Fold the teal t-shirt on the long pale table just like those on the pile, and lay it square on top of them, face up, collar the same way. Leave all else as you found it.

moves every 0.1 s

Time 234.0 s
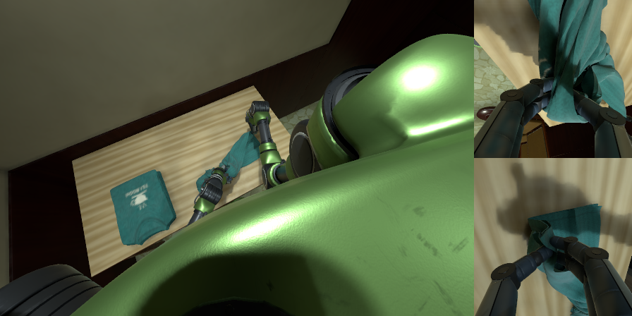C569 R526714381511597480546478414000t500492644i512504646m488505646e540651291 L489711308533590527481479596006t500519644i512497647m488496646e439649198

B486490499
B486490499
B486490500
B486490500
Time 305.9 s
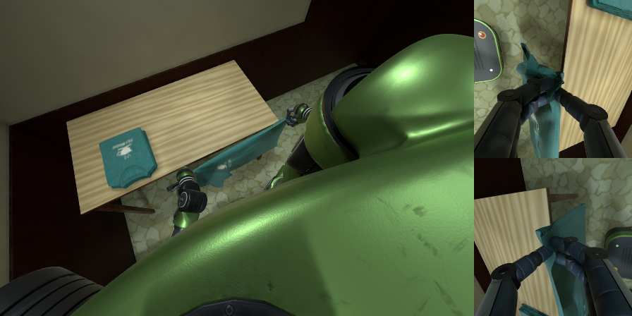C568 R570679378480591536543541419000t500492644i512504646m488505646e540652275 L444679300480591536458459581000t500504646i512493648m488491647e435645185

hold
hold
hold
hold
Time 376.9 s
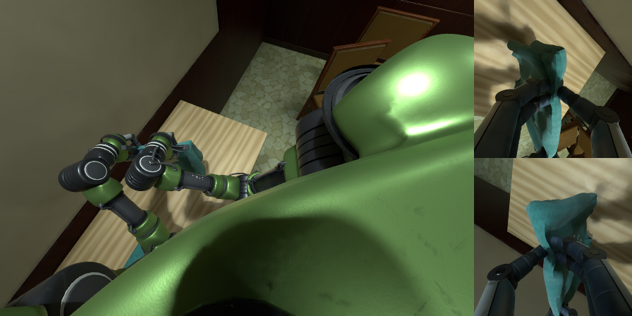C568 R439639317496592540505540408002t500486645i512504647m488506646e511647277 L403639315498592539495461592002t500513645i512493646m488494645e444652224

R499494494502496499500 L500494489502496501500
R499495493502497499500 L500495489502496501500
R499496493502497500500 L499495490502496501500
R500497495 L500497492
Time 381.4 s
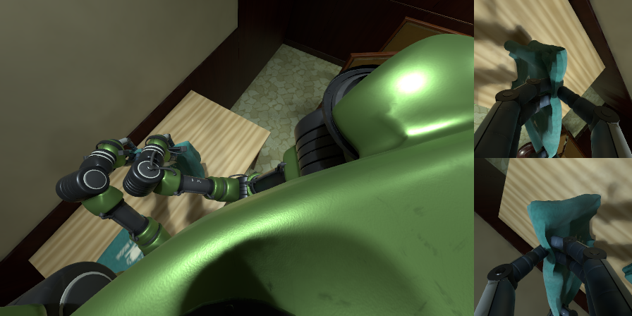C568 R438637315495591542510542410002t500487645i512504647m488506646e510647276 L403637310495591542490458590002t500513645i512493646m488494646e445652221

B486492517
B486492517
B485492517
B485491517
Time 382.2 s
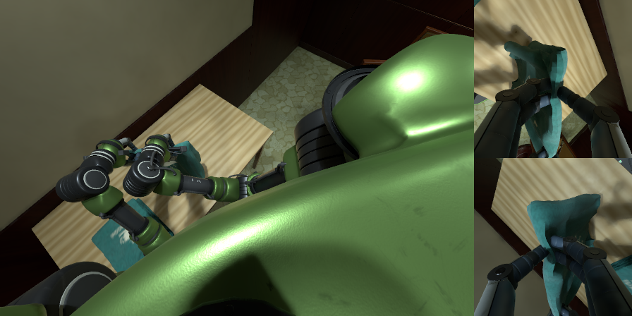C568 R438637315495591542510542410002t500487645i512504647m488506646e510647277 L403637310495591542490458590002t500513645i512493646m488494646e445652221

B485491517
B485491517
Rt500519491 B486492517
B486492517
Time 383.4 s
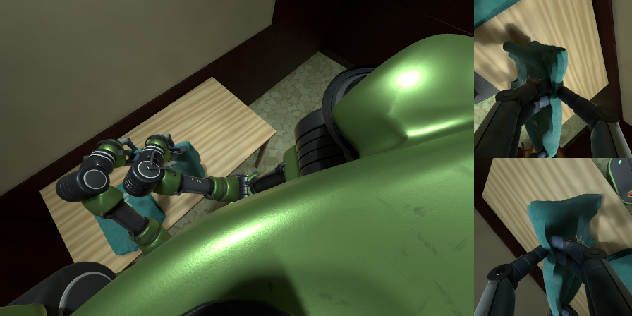C568 R438637315495591542510542410001t500487645i512504647m488506646e511647277 L403637311495591542490458590002t500513645i512493646m488494646e446652221

B490494512
B491494511
B492495510
B492496509
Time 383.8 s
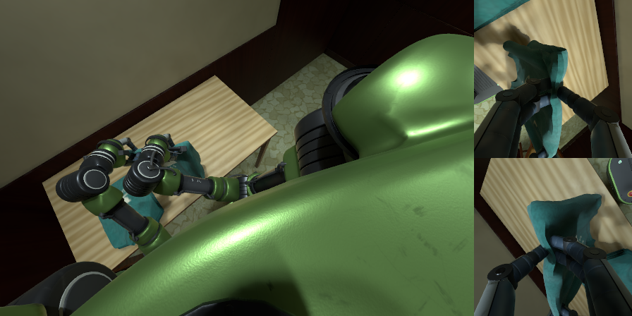C568 R438637315495591542510542410001t500487645i512504647m488506646e510647276 L402637311495591542490458590002t500513645i512493646m488494646e445652221

B493496508
B494496507
B494497507
B495498506
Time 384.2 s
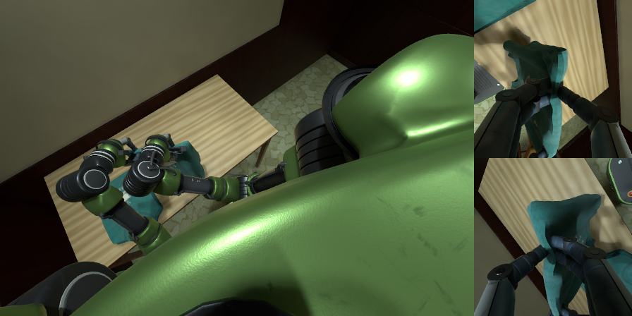C568 R438637315495591542510542410001t500487645i512504647m488506646e511647276 L403637311495591542490458590002t500513645i512493646m488494646e446652221

B496498504
B497498503
B498499503
hold
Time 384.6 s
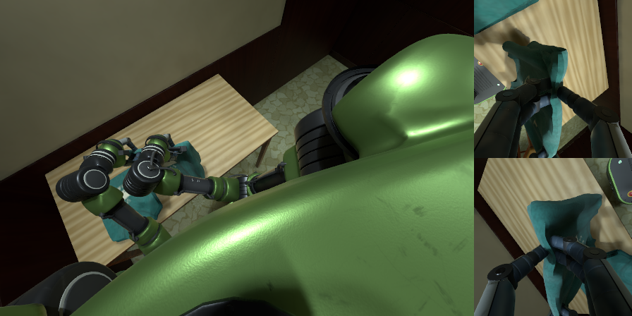C568 R438637315495591542510542410001t500487645i512504647m488506646e511647276 L402637311495591542490458590002t500513645i512493646m488494646e446652220

hold
B500500501
B499500502
B499501504
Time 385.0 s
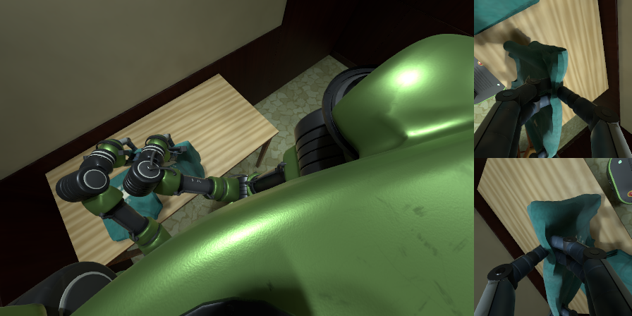C568 R438637315495591542510542410001t500487645i512504647m488506646e511647276 L403637310495591542490458590002t500513645i512493646m488494646e446652220

B499502506
B499502507
B499502509
B499503510
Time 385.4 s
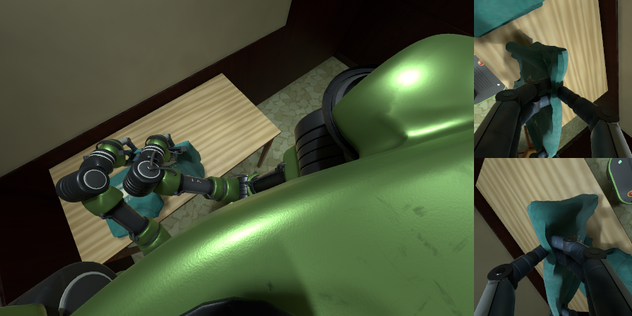C568 R438637315495591542510542410001t500487645i512504647m488506646e511647276 L403637311495591542490458590002t500513645i512493646m488494646e446652221

B499504511
B499504513
B498504515
B498505516
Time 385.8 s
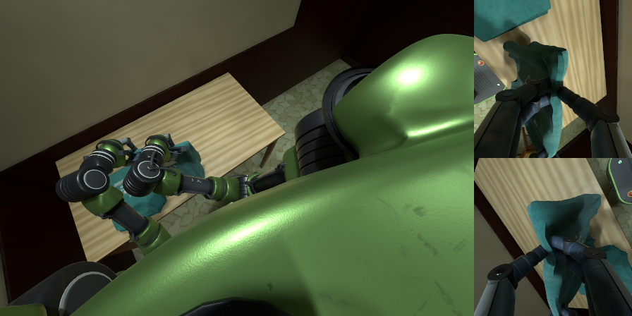C568 R438637315495591542510542410001t500487645i512504647m488506646e512647276 L403637310495591542490458590002t500513645i512493646m488494646e446652221

B498505516
B498505517
B497506519
B497506520
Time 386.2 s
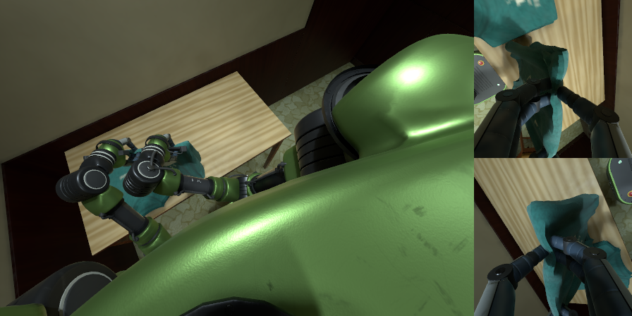C568 R438637315495591542510542410001t500487645i512504647m488506646e511647276 L403637310495591542490458590002t500513645i512493646m488494646e446652221

B497506521
B497506522
B497507522
B497507523
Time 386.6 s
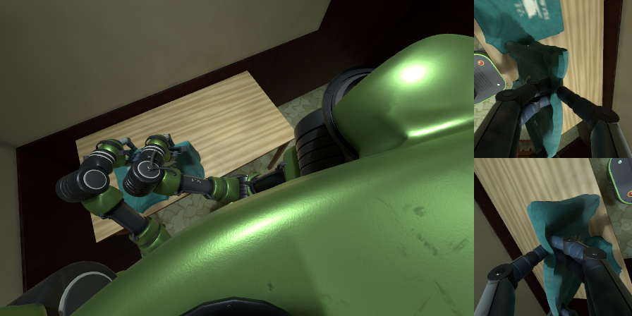C568 R438637315495591542510542410001t500487645i512504647m488506646e512647276 L403637310495591542490458590002t500513645i512493646m488494646e446652221

B497507523
B497507524
B497507524
B497507525
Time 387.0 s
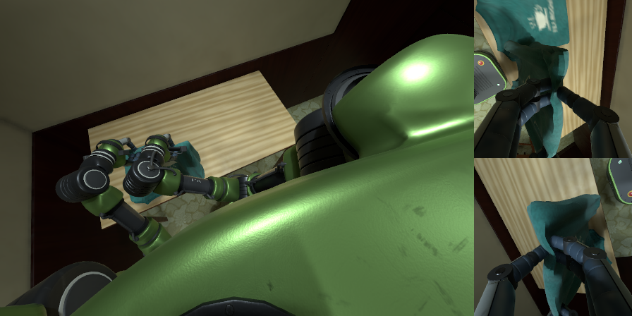C568 R438637315495591542510542410001t500487645i512504647m488506646e512647276 L403637310495591542490458590002t500513644i512493646m488494646e446652221

B497508525
B497508525
B497507524
B497507524
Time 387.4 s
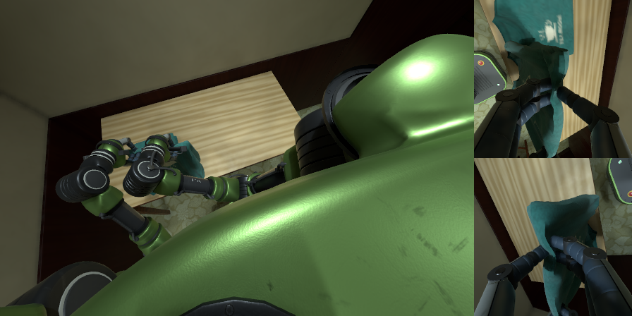C568 R438637315495591542510542410001t500487645i512504647m488506646e512647277 L403637311495591542490458590002t500513644i512493646m488494646e447652221

B497507524
B497507524
B497507524
B497507523
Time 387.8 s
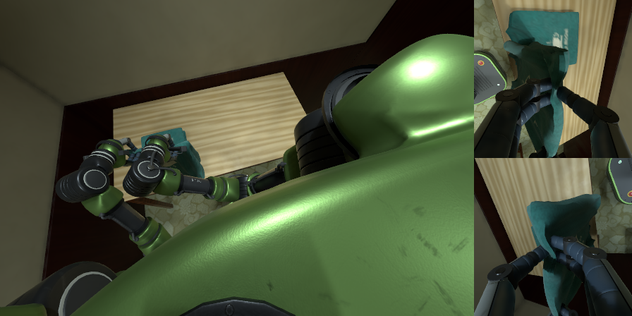C568 R438637315495591542510542410001t500487645i512504647m488506646e512647276 L403637310495591542490458590002t500513644i512493646m488494646e446652221

B497507522
B497507521
B497506521
B498506520
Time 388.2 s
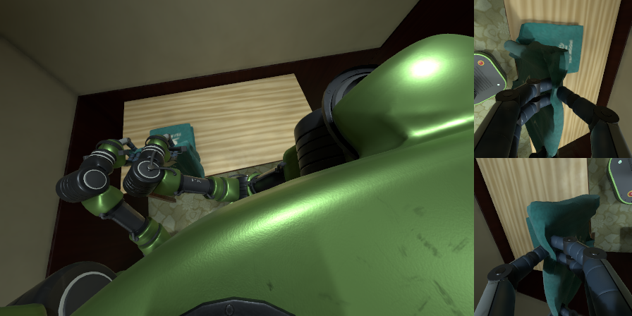C568 R438637315495591542510542410001t500487645i512504647m488506646e512647277 L403637311495591542490458590002t500513644i512493646m488494646e447652221

B498506519
B498505518
B498504517
B498505515
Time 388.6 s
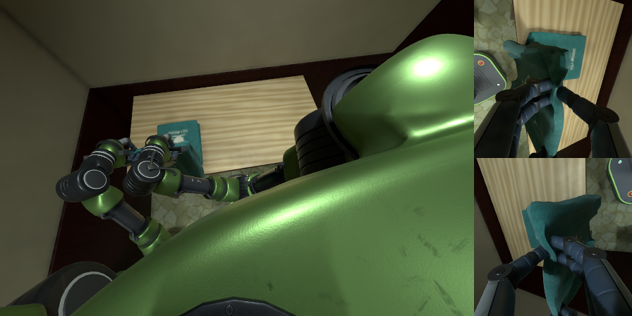C568 R438637315495591542510542410001t500487645i512504647m488507646e512647276 L403637311495591542490458590001t500513644i512493646m488494646e447652221

B498505514
B498504513
B498503512
B499503510
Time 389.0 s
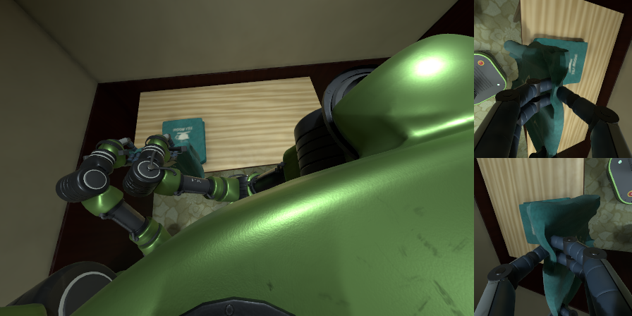C568 R438637315495591542510542410001t500487645i512504647m488507646e511647276 L403637311495591542490458590001t500512644i512493646m488494646e447652221

B499503508
B499502507
B499501506
B500501504
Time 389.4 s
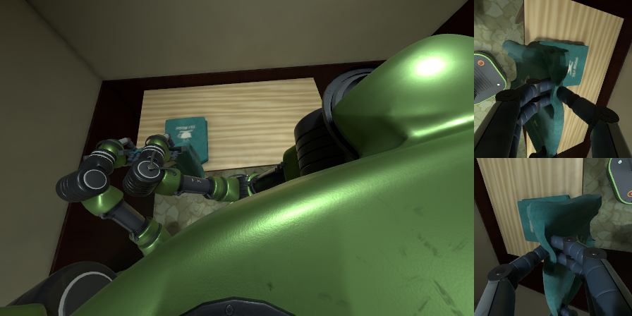C568 R438637315495591542510542410001t500487645i512504647m488507646e511647276 L403637311495591542490458590001t500512644i512493646m488494646e446652220

B500501503
hold
hold
hold
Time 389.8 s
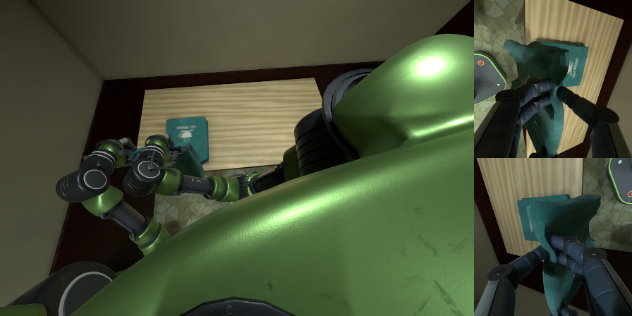C568 R438637315495591542510542410001t500487645i512504647m488507646e511647276 L403637311495591542490458590001t500512644i512493646m488494646e446652220

hold
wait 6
R504504495 L501504495
R505509490 L501508490
R506513487 L502512487500500499500
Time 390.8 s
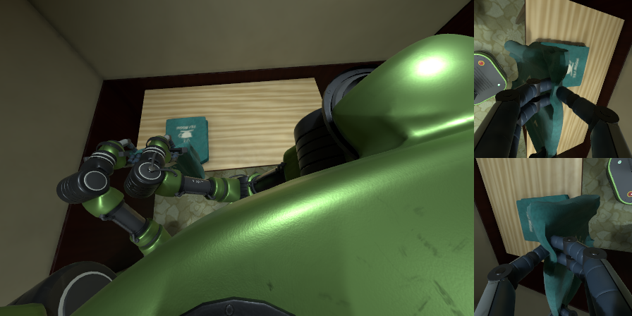C568 R439639313495591542510542410001t500487645i512504647m488507646e512647276 L403639309495591542490458590001t500512644i512493646m488494646e448652218

R505514486 L504513486
R504515487 L504515487
R504516488 L503516488
R504517490 L503517490
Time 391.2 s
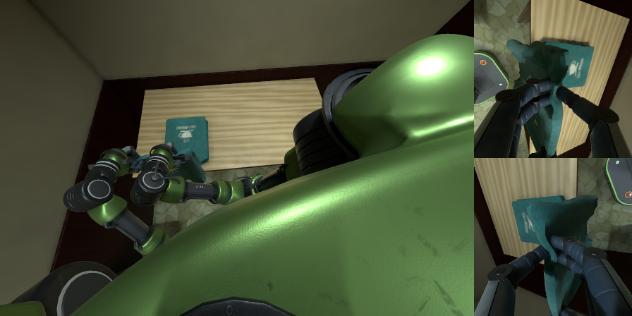C568 R440644309495591542510542410001t500487645i512504647m488506646e516648275 L403644305496591542490458590001t500512644i512493646m488494646e452652213

R503517491 L503517491
R503517492 L503517492
R503517492 L503517492
R502518493 L502518494
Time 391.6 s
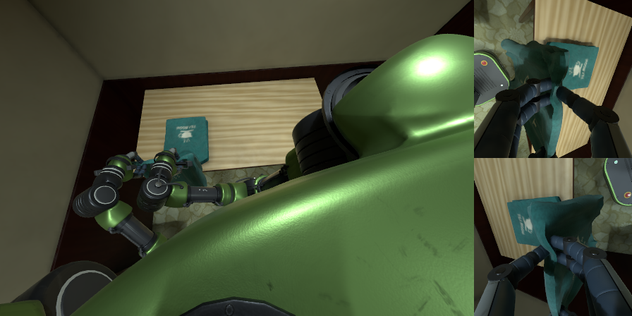C568 R440650306495591542510542410001t500487645i512504647m488506646e520649274 L404650302496591542490458590001t500512644i512493646m488494646e457651207

R502519494 L502519494
R502520495 L502520495
R502520496 L502520495
R502521496 L502521496
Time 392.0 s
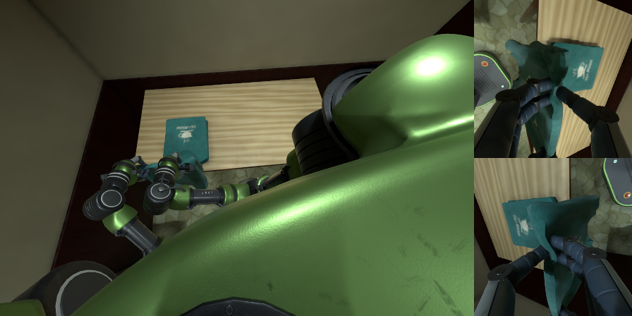C568 R441657305495591542510542410001t500487645i512504647m488506646e523650275 L404657301496591542490458590001t500512644i512493646m488494646e461650204

R502522496 L502521496
R502523496 L502522497
R502523497 L502523496
R502524498 L502524497
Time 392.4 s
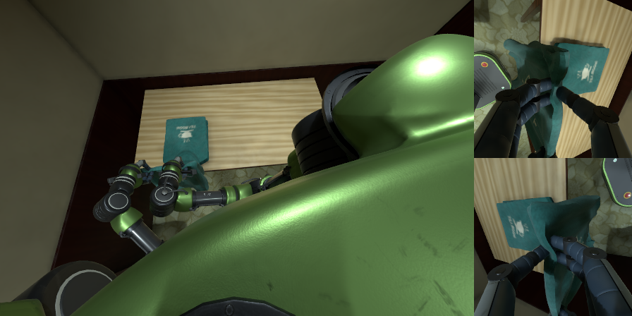C568 R441665304495591542510542410001t500487645i512504647m488506646e526651275 L404665300496591542490458590001t500512644i512493646m488494646e464649201

R502523498 L502523498
R501516499 L501516499
R501508499 L501508499
hold
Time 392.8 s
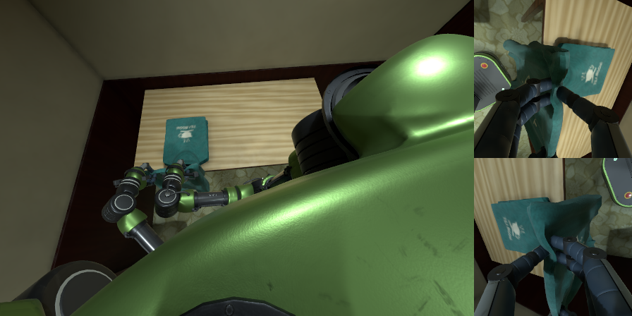C568 R441672303495591542510542410001t500487645i512504647m488506646e528651275 L404672299496591542490458590001t500512644i512493646m488494646e466648199

hold
hold
hold
hold
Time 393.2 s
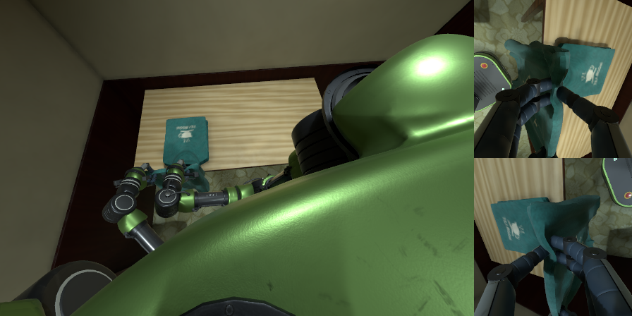C568 R441672303495591542510542410001t500487645i512504647m488506646e528651275 L404672299496591542490458590001t500512644i512493646m488494646e466648199

hold
L501498499
hold
hold
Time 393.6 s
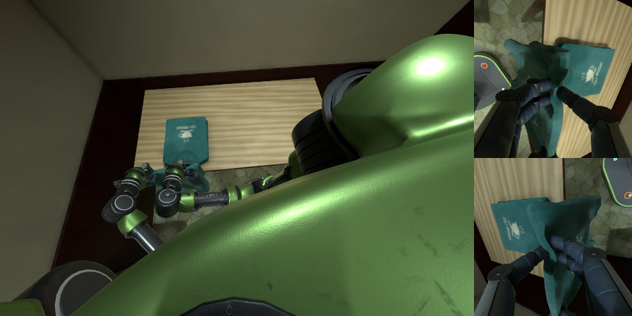C568 R441672303495591542510542410001t500487645i512504647m488506646e528651275 L404672299496591542490458590001t500512644i512493646m488494646e466648199

hold
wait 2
B501499500
B503499500
B504498500
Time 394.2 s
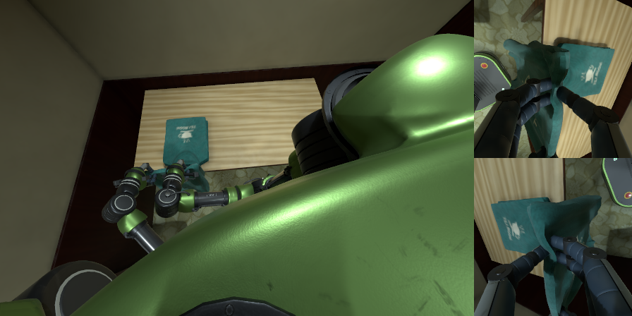C568 R441672304495591542510542410001t500487645i512504647m488506646e528651275 L404671299495591542490458590001t500512644i512493646m488494646e466648199

B505498500
B505497500
B506497500
L501499500 B507497500
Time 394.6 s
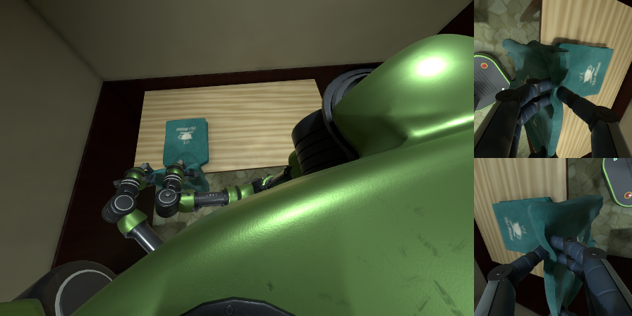C568 R441672303495591542510542410001t500487645i512504647m488506646e528651275 L404671299496591542490458590001t500512644i512493646m488494646e466648198

B509496500
B509496500
B510495500
B511495500
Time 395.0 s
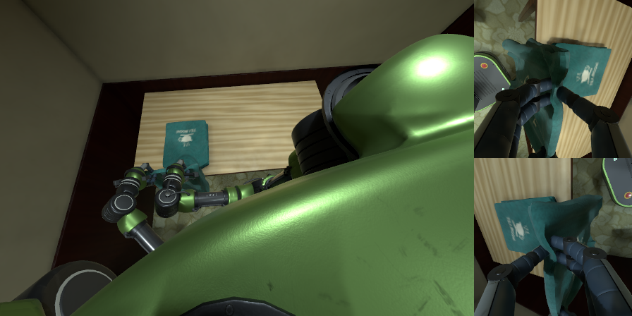C568 R441672304495591542510542410001t500487645i512504647m488506646e528651274 L404672299496591542490458590001t500512644i512493646m488494646e466648198

B512494500
B512494500
B513494500
B513494500
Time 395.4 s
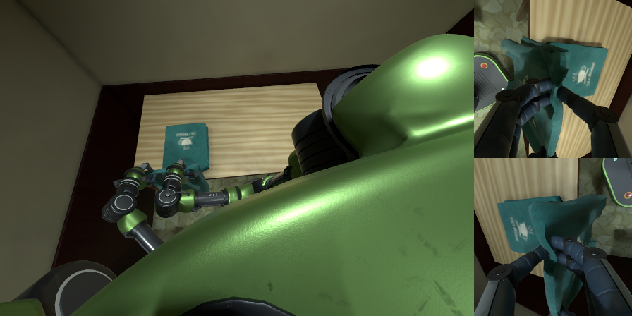C568 R441672303495591542510542410001t500487645i512504647m488506646e528651274 L404671299495591542490458590001t500512644i512493646m488494646e466648198

B514494500
B514493500
B515493500
B515493500
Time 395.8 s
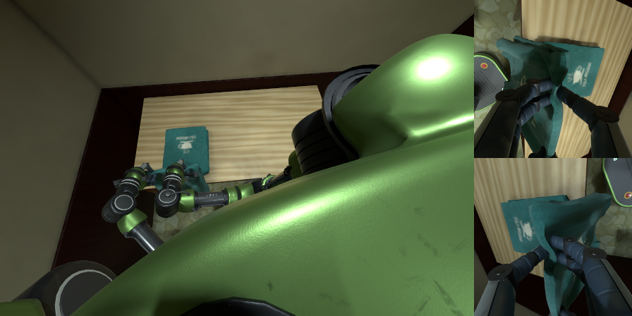C568 R441672304495591542510542410001t500487645i512504647m488506646e528651274 L404671299496591542490458590001t500512644i512493646m488494646e466648198

B515493500
B515493500
B516493500
B516492500
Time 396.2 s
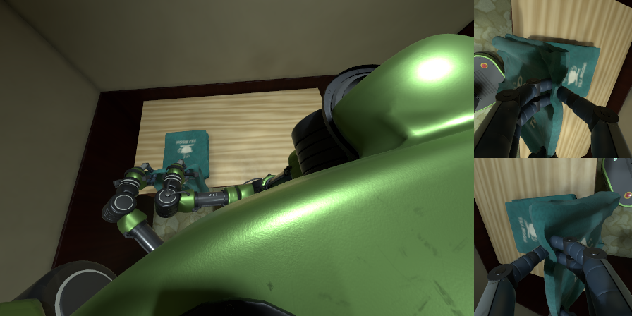C568 R441672304495591542510542410001t500487645i512504647m488506646e528651274 L404671299495591542490458590001t500512644i512493646m488494646e466648198

B515492500
B515493499
B515493499
B515493500
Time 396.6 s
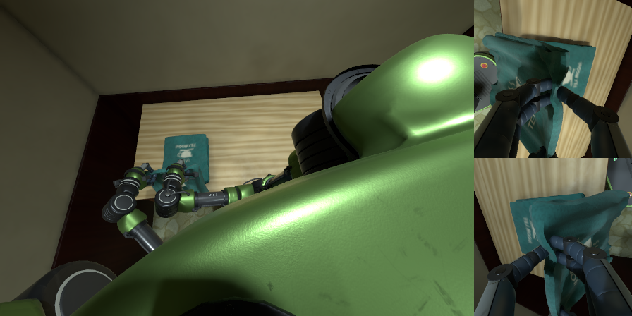C568 R441672303495591542510542410001t500487645i512504647m488506646e528651274 L404671299496591542490458590001t500512644i512493646m488494646e466648198

B515493500
B514493500
B514494500
B513494500
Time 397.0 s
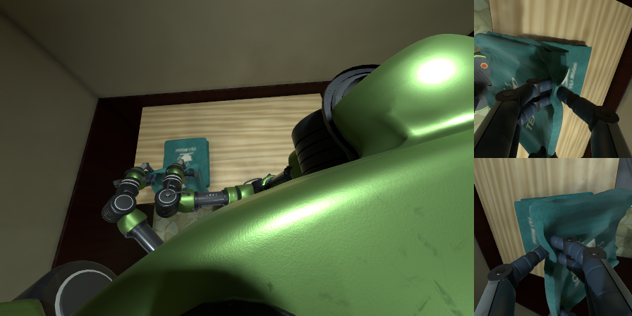C568 R441672303495591542510542410001t500487645i512504647m488506646e528651274 L404671299495591542490458590001t500512644i512493646m488494646e466648198

B513494500
B512494500
B511495500
B510495500
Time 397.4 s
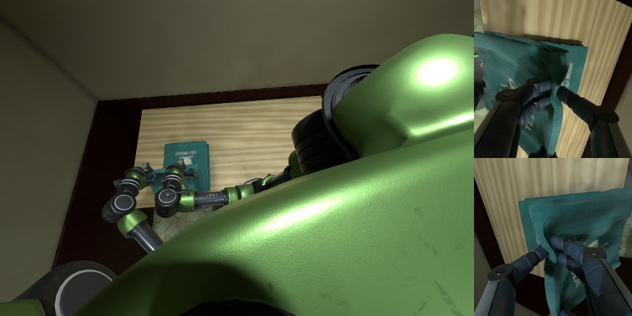C568 R441672303495591542510542410001t500487645i512504647m488506646e528651274 L404672299496591542490458590001t500512644i512493646m488494646e466648198

B510495500
B509496500
B508497500
B507497500
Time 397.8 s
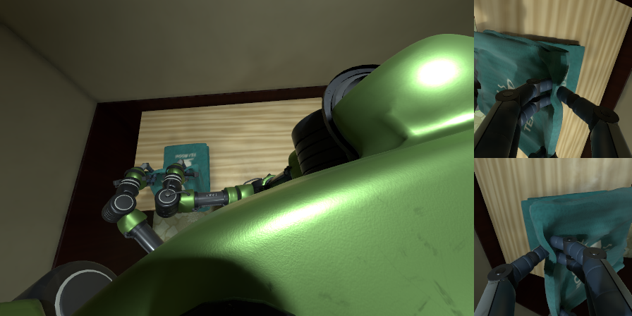C568 R441672303495591542510542410001t500487645i512504647m488506646e528651274 L404672299495591542490458590001t500512644i512493646m488494646e466648198

B506497500
B505497500
B504498500
B503499500
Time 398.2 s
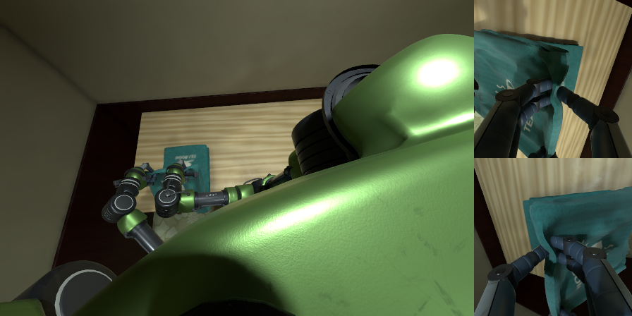C568 R441672303495591542510542410001t500487645i512504647m488506646e528651275 L404671299495591542490458590001t500512644i512493646m488494646e466648199

hold
hold
hold
hold
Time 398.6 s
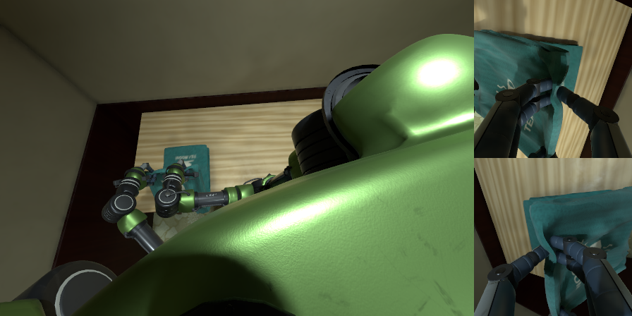C568 R441672303495591542510542410001t500487645i512504647m488507646e528651275 L404671299496591542490458590001t500512644i512493646m488494646e466648199

hold
hold
R500505506 L501505506
R500511512499500500500 L500511512499500500500
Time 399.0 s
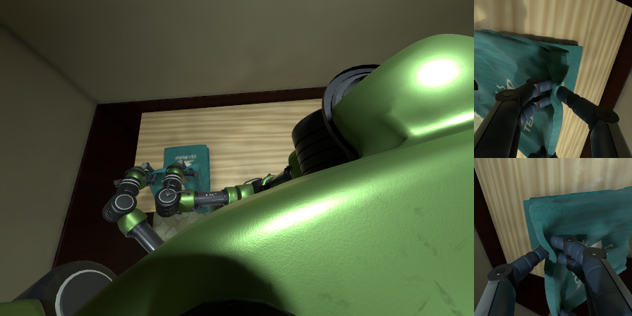C568 R441673304495591542510542410001t500487645i512504647m488506646e528651275 L404672300495591542490458590001t500512644i512493646m488494646e466648199

R499515517498500500500 L500516517
R499516519497500500500 L499517519498500500500
R499516520 L499516519498500500500
R500516519497500500500 L499516519497500500500
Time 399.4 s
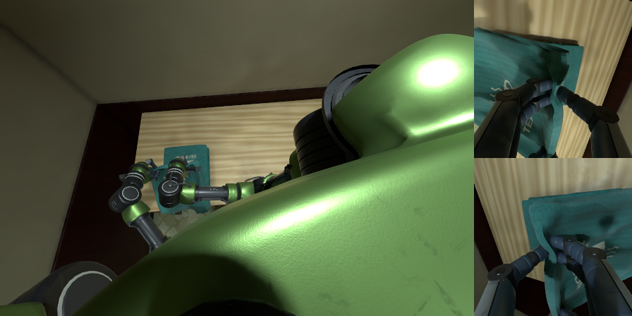C568 R440678311496592539510539409001t500487645i512504647m488507646e529651276 L403678307496592539490461591001t500512644i512493646m488494646e461649202

R500516519497500500500 L499516519497500500500
R500517518497500500500 L499516519497500500500
R499517518497500500500 L499516518497500500500
R499516518497500500500 L499516518497500500500
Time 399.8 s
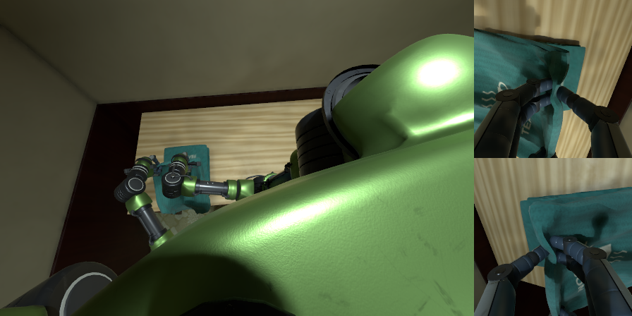C568 R439685317496593535510536407001t500487645i512504647m488507646e529651277 L402685313496593535490464593001t500512644i512493646m488494646e456651206

R499516519496500500500 L500516519496500500500
R499517519496500500500 L500517519496499500500
R499517520495500500500 L499517520495499500500
R499517520495500500500 L499517520495500499500
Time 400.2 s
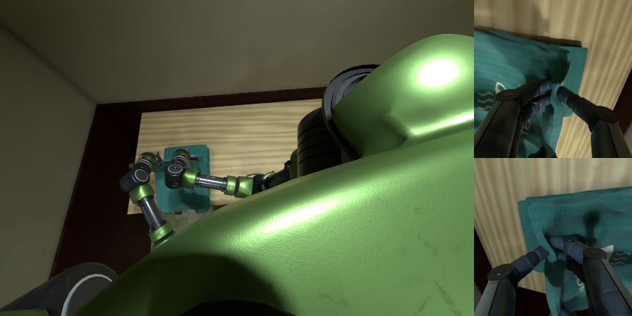C568 R439691324497595530510530405001t500487645i512504647m488507646e528651278 L402691320496595530489470595001t500512644i512493646m488494646e451652212

R499517520494500500500 L499517520494500499500
R499517520494499500500 L499517520494500499500
R499517520493499500500m500486493 L499517520493500500500
R499518519493500499500 L498517519493500500500
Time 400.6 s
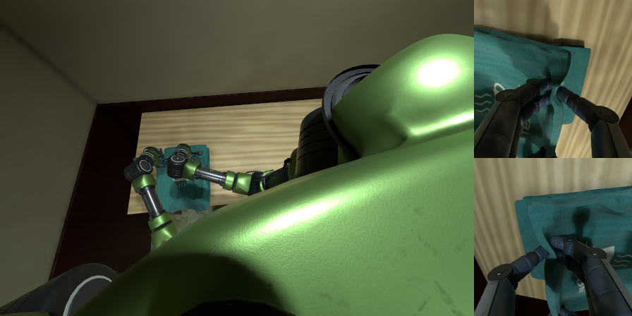C568 R438697331497597522511522403001t500487645i512505647m488507646e526651280 L401697327497597522489477597001t500512644i512493646m488494646e446652220

R499517519493500499500 L499517519493500499500
R499516519493500499500 L499516518493500499500
R499516518493500500500 L499516518492500499500
R499515518493500500500 L499515518492500499500
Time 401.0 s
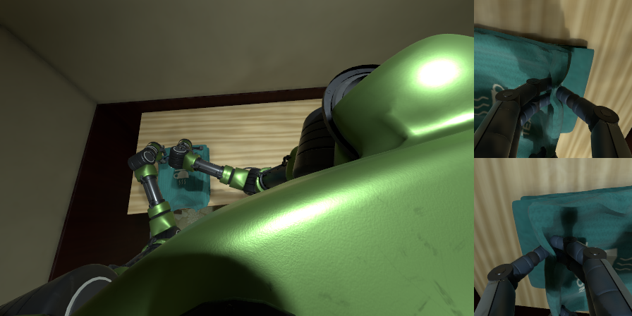C568 R437703337499599514511514402001t500488645i512505647m488507646e522650283 L400703333499599513489487598001t500512644i512493646m488494646e442651229

R499514517493500500500 L499514517493500500500
R500514516493500499500 L499513516493500500500
R499513516493500499500 L499513515493500500500
R499513515493500499500 L499512515493500499500
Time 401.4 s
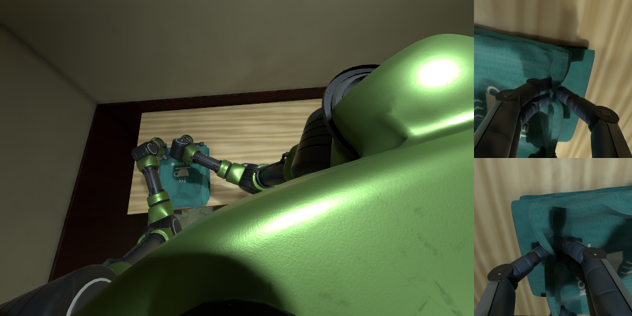C568 R437709343500600505511505401001t500488645i512505647m488507646e518648287 L400709339499600504489496599001t500512644i512493646m488494646e438649239

R499512515493500500500 L499512515493500499500
R499512515492500500500 L499512515493500499500
R500511515492500500500 L499511514493500499500
R500511514493500499500 L500511514493500499500
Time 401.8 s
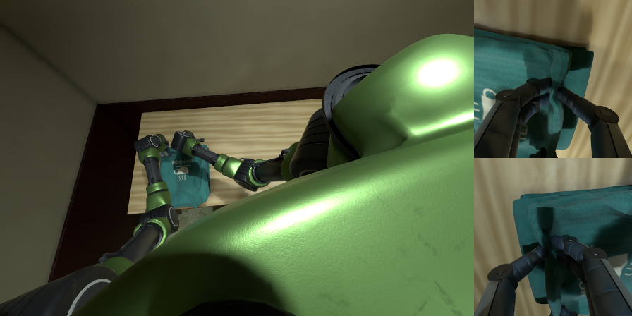C568 R436713348500600495511495401001t500488645i512505647m488507646e514647291 L399713344501600496489505599001t500512644i512493646m488494646e435646248

R500511513493500499500 L500511514493500499500m500514494
R499511513493500499500 L499510514492500500500
R499510513492500500500 L499510513492500500500
R500509512492500500500 L499508511493500500500
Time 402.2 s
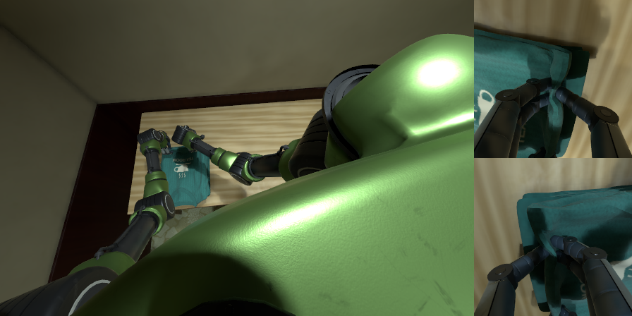C568 R436717352502599486511486402001t500488645i512505648m488507646e509644296 L399717348501599486489514598001t500512644i512493646m488494646e431641259

R500506508 L500505507495500500500
hold
hold
hold
